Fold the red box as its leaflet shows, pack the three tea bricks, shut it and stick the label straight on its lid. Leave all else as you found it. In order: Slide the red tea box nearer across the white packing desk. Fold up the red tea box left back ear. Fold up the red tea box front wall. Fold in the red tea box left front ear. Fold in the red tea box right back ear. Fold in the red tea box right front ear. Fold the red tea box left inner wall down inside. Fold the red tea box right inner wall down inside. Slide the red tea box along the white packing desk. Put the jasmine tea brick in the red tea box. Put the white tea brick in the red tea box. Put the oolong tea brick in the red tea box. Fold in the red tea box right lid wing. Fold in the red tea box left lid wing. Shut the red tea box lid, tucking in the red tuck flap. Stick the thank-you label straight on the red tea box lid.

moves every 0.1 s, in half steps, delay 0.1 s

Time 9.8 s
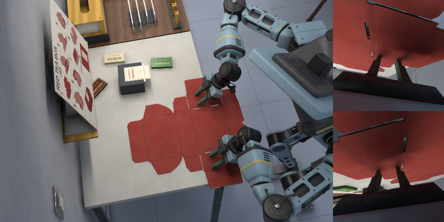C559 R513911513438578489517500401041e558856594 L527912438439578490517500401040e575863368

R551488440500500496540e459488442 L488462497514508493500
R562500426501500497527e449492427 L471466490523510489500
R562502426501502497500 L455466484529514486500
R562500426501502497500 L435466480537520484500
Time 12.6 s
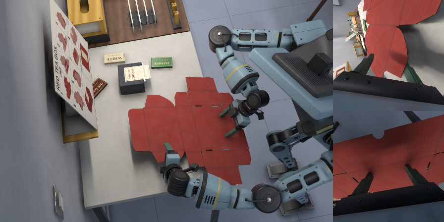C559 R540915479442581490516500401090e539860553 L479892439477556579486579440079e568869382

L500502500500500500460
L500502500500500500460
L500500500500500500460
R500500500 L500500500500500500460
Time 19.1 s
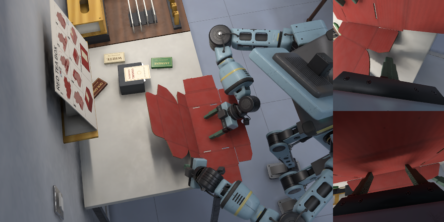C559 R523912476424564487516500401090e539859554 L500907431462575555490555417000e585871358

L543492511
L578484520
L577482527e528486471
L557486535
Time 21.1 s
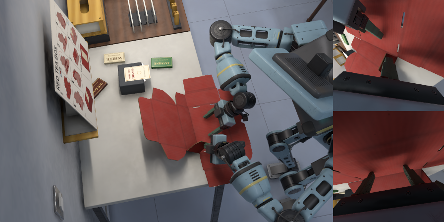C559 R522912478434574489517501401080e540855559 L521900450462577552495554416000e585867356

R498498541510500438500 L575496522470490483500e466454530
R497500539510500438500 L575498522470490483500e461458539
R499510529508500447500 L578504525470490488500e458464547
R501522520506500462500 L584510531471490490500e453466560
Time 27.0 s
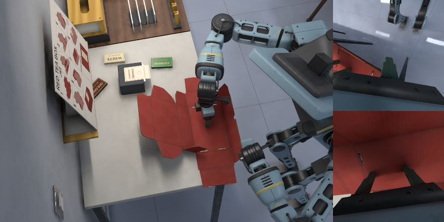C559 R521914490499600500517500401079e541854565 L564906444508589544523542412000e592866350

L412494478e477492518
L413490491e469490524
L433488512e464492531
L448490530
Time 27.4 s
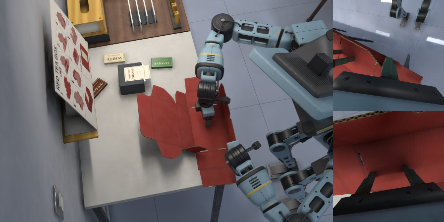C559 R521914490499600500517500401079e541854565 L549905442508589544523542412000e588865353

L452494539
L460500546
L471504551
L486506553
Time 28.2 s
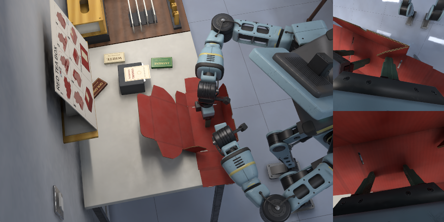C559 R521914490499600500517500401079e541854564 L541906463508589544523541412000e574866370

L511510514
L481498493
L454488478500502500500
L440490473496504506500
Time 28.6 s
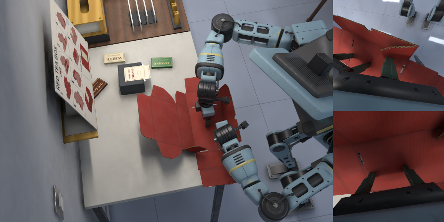C559 R521914490499600500517500401079e541855565 L540907464508589544523542412000e573866372

R504518503 L439498478491506513500
R504502503 L443504487485508520500
R501482506497502499460 L452510497482510522540
R484464523491518504460 L472514507475506512540
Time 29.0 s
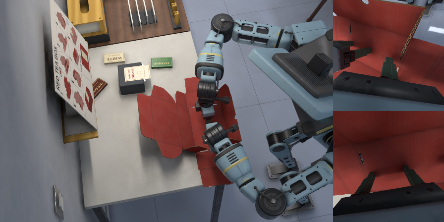C559 R521914490500600500517500401080e541854565 L529906460502592539515538409000e570863375

R464454544482536509460 L490512511470502503539
R441452562474548510460 L498512514466500499500e474468557
R421454571470554508460 L498516514467500496500e475470563
R410462572469556504466 L498522514471500496500
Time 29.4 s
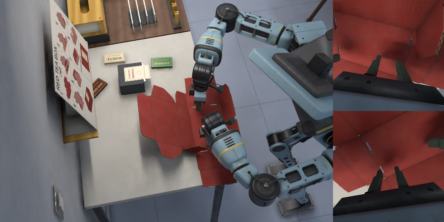C559 R511903501492599486488485402027e547852577 L525910463498599515511515402042e565858385

R407472569468554502500 L498530510476500496500
R409484559469550500500 L500532504486500498500
R414498548471546499500 L501528502
R433520528472540498500e508516512 L500524500
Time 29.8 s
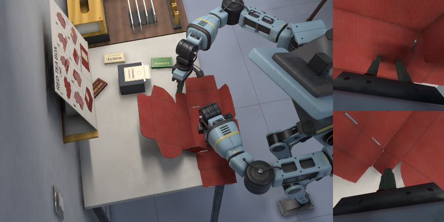C559 R491898516482593467452463421000e554854589 L524914465500600500511500401042e562856396

R452536510476532496500
R472548493478528495500 L502524499499500498500
R489548486480524496500
R497532490488514499500
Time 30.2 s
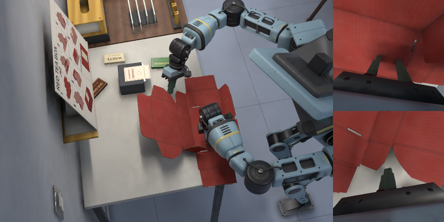C559 R483906517475586456434452443000e555859591 L524914465500600500511500401042e562857396

R498510496
hold
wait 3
R497502499
R496504500
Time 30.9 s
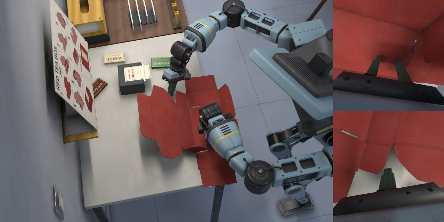C559 R483908517474585454431450447000e556861592 L524914465500600500511500401042e562857396

hold
hold
hold
R550490503
R596478505
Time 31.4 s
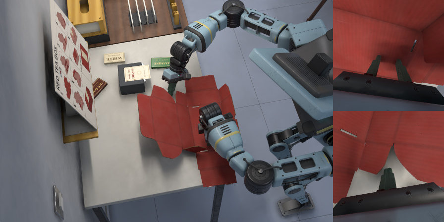C559 R483908517474585454431450447000e556862591 L524914465500600500511500401042e562857396

R589476500
R567492483
R543486468
R536486460
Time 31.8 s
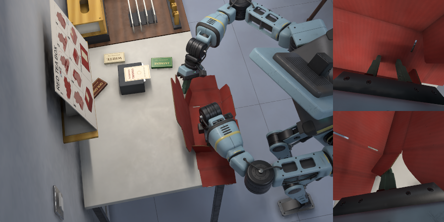C559 R500903516473585455432450447000e564859600 L525914465500600500510500401042e562857396

R532492451e483490484
R524500444e474492473
R513510438e467500463
R499518438
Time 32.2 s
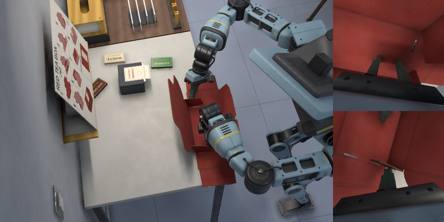C559 R507901506473585455431450447000e560858597 L525914465500600500510500401042e562857396

R485526445
R477532458
R480528472
R487516491
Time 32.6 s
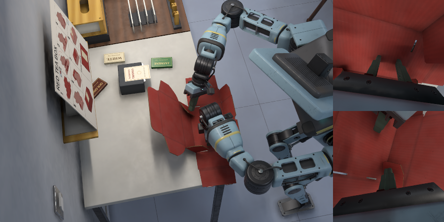C559 R505906494474585454432450447000e553860588 L525914465500600500510500401042e562857396

R500494527
R511474559
R525456570
R537450567501500497500
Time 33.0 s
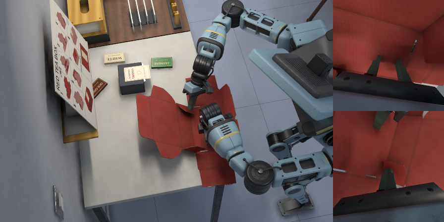C559 R505905499473585454432450447000e556860592 L525914465500600500510500401042e562857396

R544468554506500488500
R552492544508500480500e528482526
R573500545513500472500
R594500552515500466500
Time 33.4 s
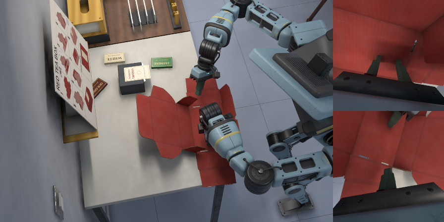C559 R515897511480588457428457446000e565856601 L525914465500600500510500401042e562856396

R606498558517500465500
R598496557517500465500
R558498534511500477500
R519500511
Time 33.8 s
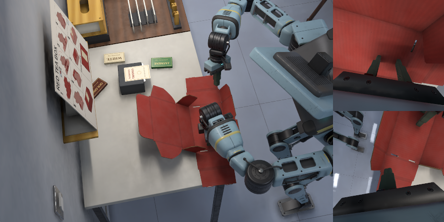C559 R537897523502595468420482443000e573854608 L525914465500600500510500401042e562856396

hold
hold
R532506516507500488500
R564512531513500476500
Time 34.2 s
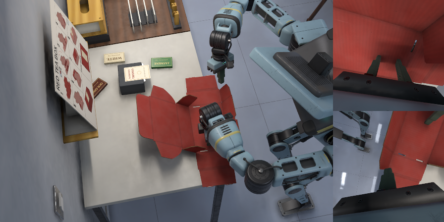C559 R540896524506595469420486442000e574854608 L525914465500600500510500401042e562856396

R560522524510500480500
R541530507505500487500
R524540486e493504495
R512544474501500497500
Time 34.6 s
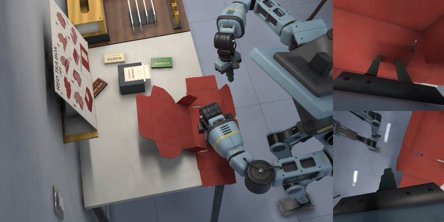C559 R552901529519595476419501442000e577855610 L525914465500600500510500401042e562856396

R504526480
R489508492
R449494491
R412486482
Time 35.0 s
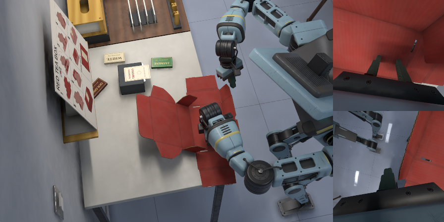C559 R553907525520595476419502442000e574856608 L525914465500600500510500401042e562857396

R417484475
R441488470
R458490463e459492460
R464494453e460488459
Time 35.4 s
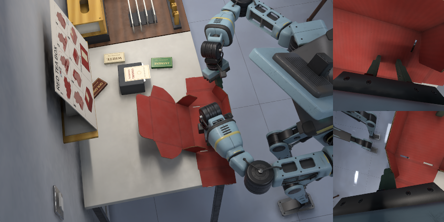C559 R538903520520595476419503442000e564856601 L525914465500600500510500401042e562857396

R474498446
R485504441
R500510440
R513514443
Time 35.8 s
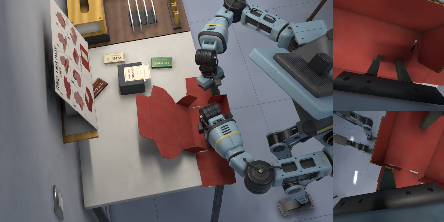C559 R532902509520595476419502442000e555854591 L525914465500600500510500401042e562857396

R524518453
R532522465
R527518478
R514510493
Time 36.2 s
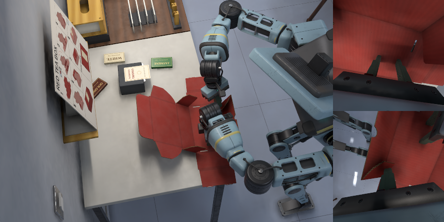C559 R537906498520595476419502442000e551856584 L525914465500600500510500401042e562857396

R493492523
R471474550
R453456560
R449452556e518474524
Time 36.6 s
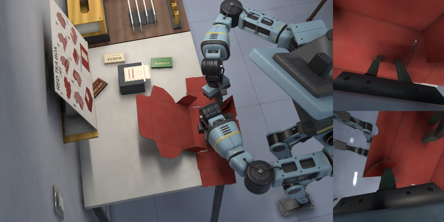C559 R537904502520595476419502442000e553856588 L525914465500600500510500401042e562857396

R465468533
hold
hold
hold
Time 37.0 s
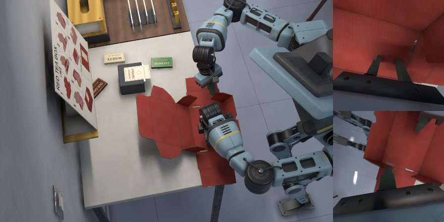C559 R530897510520595476419502442000e555852591 L525914465500600500510500401042e562856396

hold
R483478497507510501540
R469458495515520499540
R458466491519526498540
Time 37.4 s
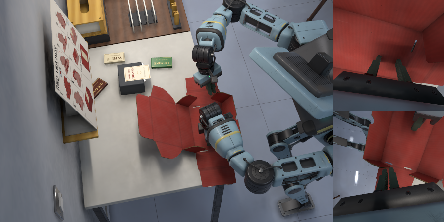C559 R529895510519596477417503444008e555851590 L525914465500600500510500401042e562856396

R451484490521530499540
R448492489524534499540
R448494489524534499540
R448496489524534499540
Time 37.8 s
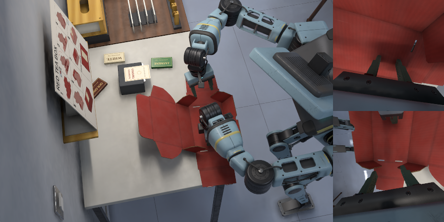C559 R518889508516598491406512469072e549846580 L525914465500600500510500401042e562856396

R451500490522532500531
R466514494515520499500
R485526496507508501500
R493522499503504501500
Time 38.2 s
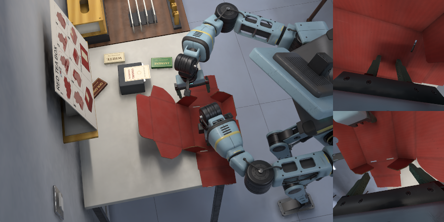C559 R510890506516599501402516490110e544843569 L525914465500600500510500401042e562856396

hold
R498502501
hold
R498504501
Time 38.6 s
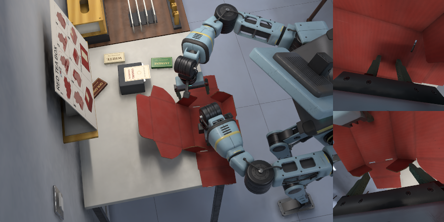C559 R509892506516599502402516491110e544844569 L525914465500600500510500401042e562856396

R497510499500498496500e497496495
R499514498501498493500
R506508499500500500500
R517502503498500505500
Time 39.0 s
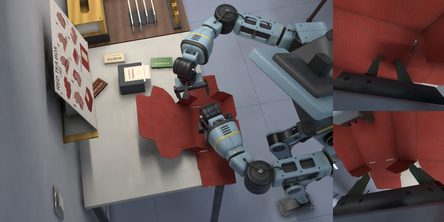C559 R510894506518598502402518490110e543844568 L525914465500600500510500401042e562857396

R524502504498500505500
R525502506500500504500
R525504506
R524504504500500500500
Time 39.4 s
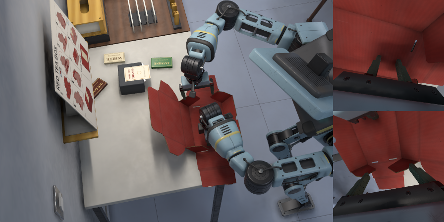C559 R515893507512599501401513490110e545844572 L525914465500600500510500401042e562857396

R524504504
R522504505
R522504505500500496500
R524506504501500497497
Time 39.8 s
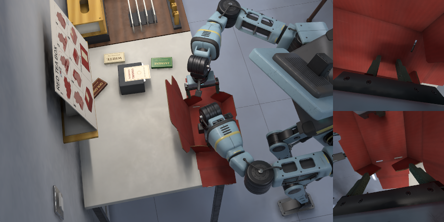C559 R520893507512599501401512490110e547844576 L525914465500600500510500401042e562857396

R524510504499500507500
R521514503497500517489
R510512502
R499516498501500502485
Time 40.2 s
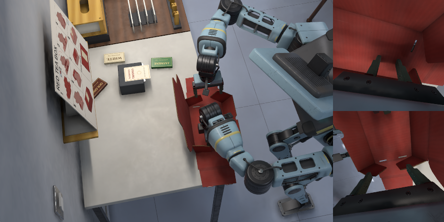C559 R525894508505600500401505490096e549844580 L525914465500600500510500401042e562857396

R490518498
R488516499500500500485
R487518500499500503500
R486518498500500504486
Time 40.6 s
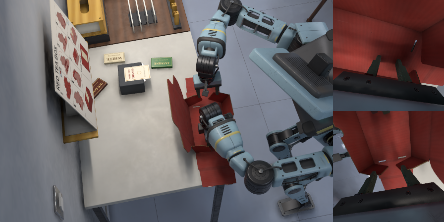C559 R524895508506600500401506490067e549844579 L525914465500600500510500401042e562857396

R486520498499500507500
R488520497498500510500
R491524495
R496528491
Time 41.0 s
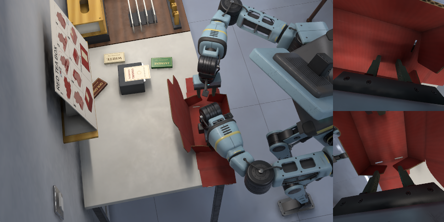C559 R522896508500600500400500490052e549845580 L525914465499600500510500401042e562857396

hold
hold
hold
R496530497500498496496 L500486500
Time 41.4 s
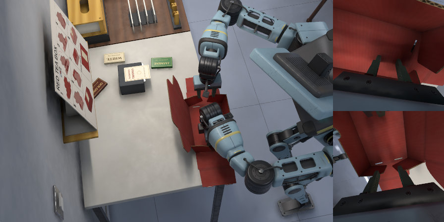C559 R522896507498600500400498491051e548845579 L525914465499600500510500401042e562857396

R499532498500498496490 L499450498501498497460
R499530498 L499432494505500502460e507462481
R500528500 L504440485510500502462
L507446468513500500500
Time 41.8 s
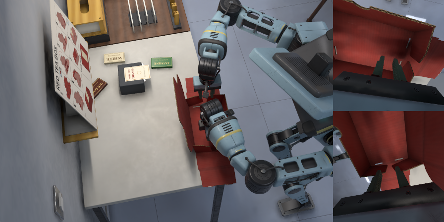C559 R522897506499600500400499490038e548845579 L525904464499600502510502401017e562852395

L512450446515500499500
L522462421516500501500
L528478402519500502500e557506388
L535498392521500501500e575516380
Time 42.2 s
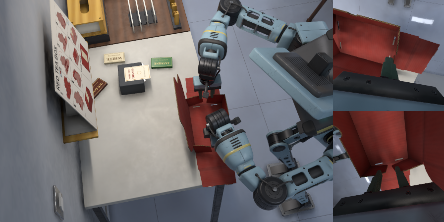C559 R522897506499600500400499490038e548845579 L529894450498599514511514402000e568850379

L540514390521500501500
L541532392521502501500
L541546396519502502500
L539562406518500500500
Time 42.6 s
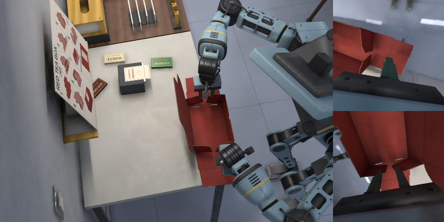C559 R522897506499600500400499490038e548845579 L538898426496595530509530405000e587856354

L537574420520500499500
L531580445519500502500
L519578471516500501500e554526478
L508570503513500500500e522524494
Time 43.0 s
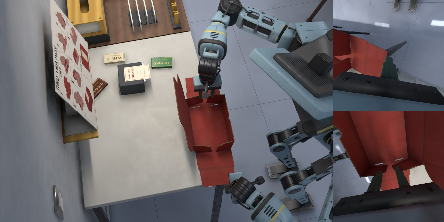C559 R522897506499600500400499490038e548845579 L546914411495590543509544411000e608865340

L501560521512500501500e504526503
L498536519507500501500e499514503
hold
hold
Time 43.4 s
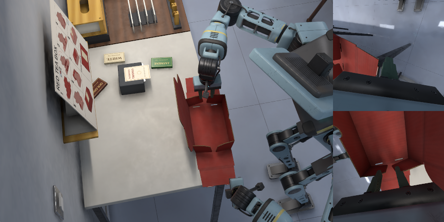C559 R522897506499600500400499490038e548845579 L547924413495586550509550414000e611870340

hold
L500496509
L502484519
L497452517499492512500
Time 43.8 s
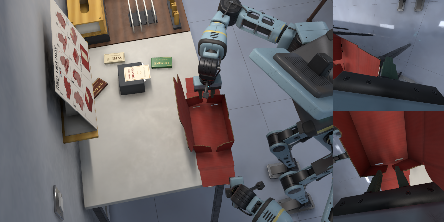C559 R522897506499600500400499490038e548845579 L547923415495586550509550414000e611869340

R500528500499500498500 L491416518497486526500
L489400532495482531500
L488400544497484530500
L487412562500490518500e459472515
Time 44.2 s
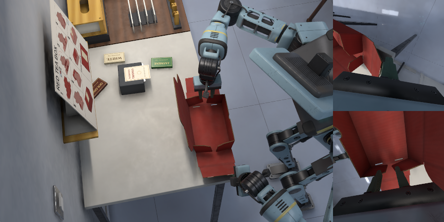C559 R522897506499600500400499490038e548845579 L546905420473585546509550414000e613864338

L485428576503496505500e433476528
L487454579514500502500e449492522
L487476579529500504500
L485500594529502501500
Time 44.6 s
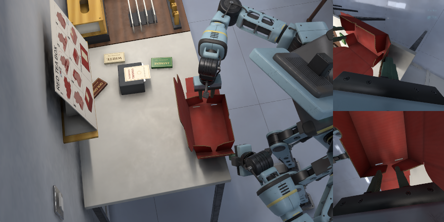C559 R522897506499600500400499490038e548845579 L544890435467579551508556418000e604860342

L484504596522502500500
L489502565512500501500
L496502515501500502500
L503500445482500500500e523474482
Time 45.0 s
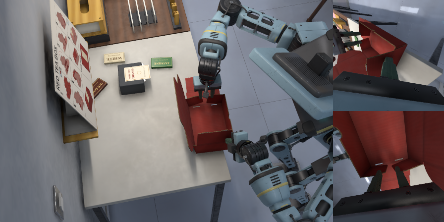C559 R522897506499600500400499490038e548845579 L542890451466572561508567426000e594865348

L507504390463498498500e547458464
L502522370455494504500
L487542375452490512500
L454540409456492510500
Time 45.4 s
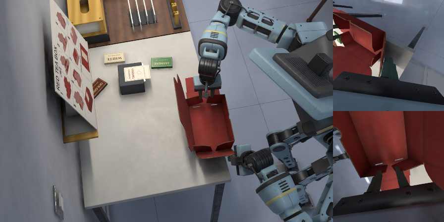C559 R522897506499600500400499490038e548845579 L543892432464583543508549413000e602859343

L423524446462496505500
L406510476478502491500e431486542
L412504491493504481500
L445500497499502485500
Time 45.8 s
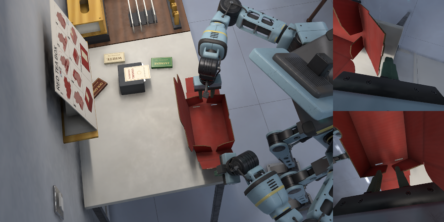C559 R522897506499600500400499490038e548845579 L527898418463591520509525404000e597858346

L480502501
hold
hold
hold
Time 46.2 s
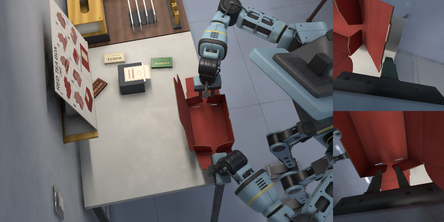C559 R522897506499600500400499491038e548845579 L522898418467592520510524404000e591857350

hold
L497502499
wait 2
L496502500
hold
L497500508504500500500
L496482546530500503500
